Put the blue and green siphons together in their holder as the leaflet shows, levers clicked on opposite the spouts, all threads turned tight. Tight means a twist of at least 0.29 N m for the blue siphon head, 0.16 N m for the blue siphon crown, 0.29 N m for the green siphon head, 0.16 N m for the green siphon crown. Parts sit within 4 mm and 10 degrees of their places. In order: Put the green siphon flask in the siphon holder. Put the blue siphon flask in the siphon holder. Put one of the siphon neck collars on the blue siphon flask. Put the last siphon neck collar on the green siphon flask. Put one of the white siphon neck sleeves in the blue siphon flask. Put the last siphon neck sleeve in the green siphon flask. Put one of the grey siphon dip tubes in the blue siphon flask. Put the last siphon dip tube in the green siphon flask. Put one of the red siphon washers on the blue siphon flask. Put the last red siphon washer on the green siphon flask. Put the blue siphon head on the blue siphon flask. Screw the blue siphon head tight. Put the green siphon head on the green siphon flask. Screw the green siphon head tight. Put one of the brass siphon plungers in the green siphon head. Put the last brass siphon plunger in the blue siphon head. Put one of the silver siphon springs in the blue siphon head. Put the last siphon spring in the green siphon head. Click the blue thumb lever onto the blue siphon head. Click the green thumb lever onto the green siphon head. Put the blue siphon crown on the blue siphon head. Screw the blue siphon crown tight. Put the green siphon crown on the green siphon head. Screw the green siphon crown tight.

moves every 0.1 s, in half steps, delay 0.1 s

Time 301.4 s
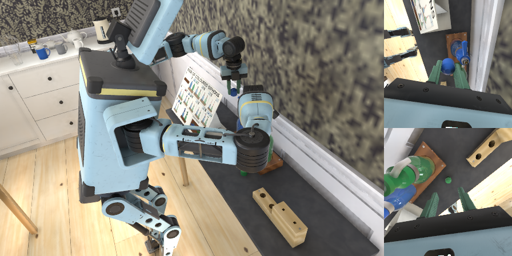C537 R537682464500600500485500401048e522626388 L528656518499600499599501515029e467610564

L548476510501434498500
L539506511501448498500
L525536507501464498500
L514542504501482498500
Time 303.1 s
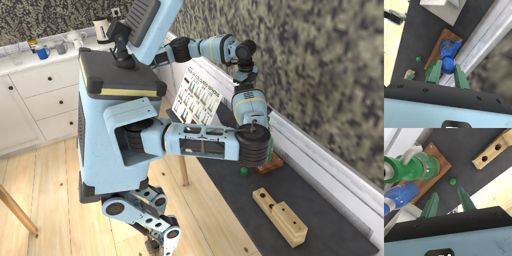C537 R535685472514599499491500400051e524626394 L540664519500600499575501566029e471614554

R485518588498472429540e512504597 L501520498
R484518587503472429537e505514603
R484516587507472429500e498522608 L498506499
R482522586509472430500e489536609
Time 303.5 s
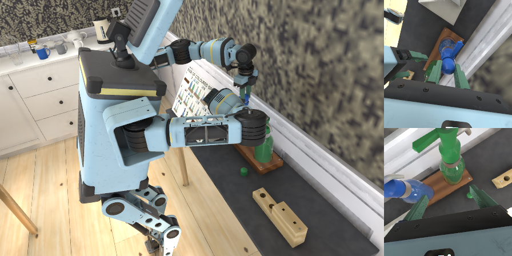C537 R532689491560580506510500401108e526627414 L540667519500600499575500566029e471616554

R482526586514474429500e480544609
R482536580517474431500e471552601 L500506500
R481546568518474434500e463564589
R485548548517476446500e464570561
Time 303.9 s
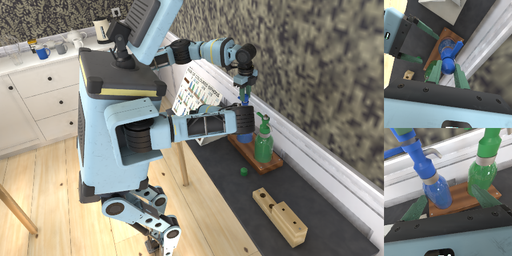C537 R528696508588539528530500405109e522636437 L540667519500600499575500566029e471616554

R491550531512482462500e471576527
R497536512507490479500e480560500
R499520502504498491500e491536492
R503510499e496520489
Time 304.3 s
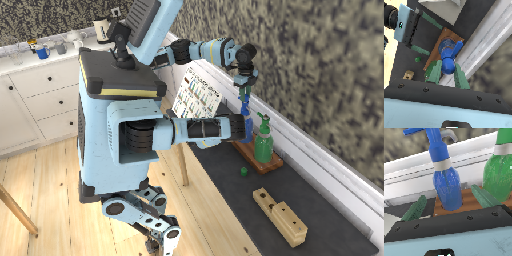C537 R526704514591514540540500408109e516650444 L540667519500600499575500566029e471616554

Re499516488
R503502499
hold
R500500500
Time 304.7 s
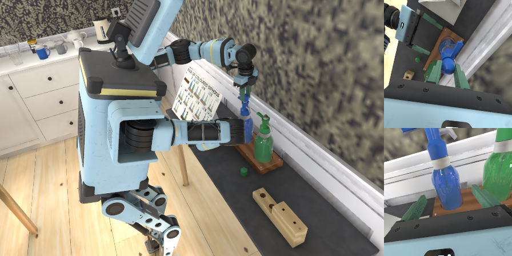C537 R526705514591514539540501408109e515653443 L540667519500600499575500566029e471616554

hold
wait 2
R515502506e500508489
R529504513e502514481
R544506519
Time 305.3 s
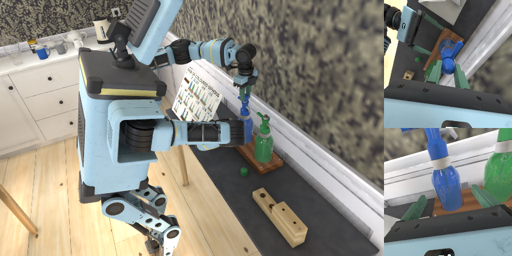C537 R528705515591514539540500408109e515654442 L540667519500600499575500566029e471616554

R550508524
R554506526
R551508523
R540506518e499492506
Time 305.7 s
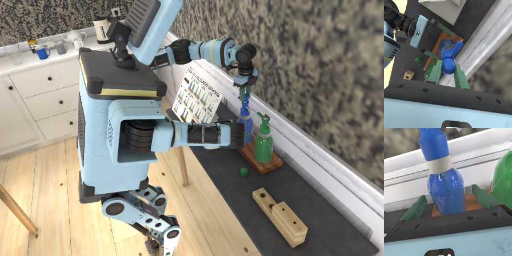C537 R539707520591514539539501408109e515655441 L540667519500600499575500566029e471616554

R529504513
R515502506
hold
hold
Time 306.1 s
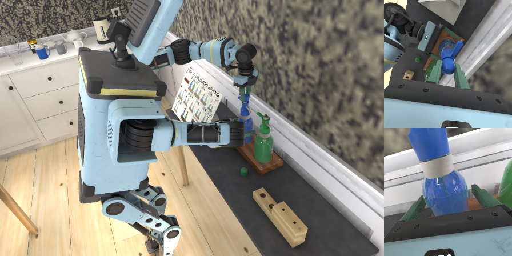C537 R544708522591514539539501408109e515655442 L540667519500600499575500566029e471616554

R500500500500498500460
R500500500500500500460
R500500500500500500460
hold
